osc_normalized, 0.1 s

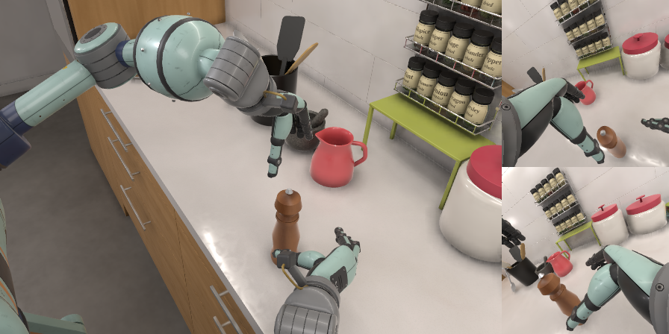R 564 -125 1067, 15 87 -47, 99 -17 0, 96, tips 15 -12 123, 21 106 124, 4 106 125, -13 107 122. L 582 -25 1197, 8 -8 -99, -89 -45 -4, 96, tips 15 12 123, 21 -106 124, 4 -106 125, -13 -107 122. Camera 226 -494 1636, 40 67 -63, 86 -51 0

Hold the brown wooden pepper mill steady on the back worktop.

[0.006, 0.028, -0.047, -0.021, -0.001, 0.011, -1.00, 0.000, 0.000, 0.000, 0.000, 0.000, 0.000, 0.000, 0.000, 0.000, 0.000, 0.000, 0.000, 0.005, -0.004, -0.052, 0.044, 0.053, 0.007, -1.00, 0.000, 0.000, 0.000, 0.000, 0.000, 0.000, 0.000, 0.000, 0.000, 0.000, 0.000, 0.000]
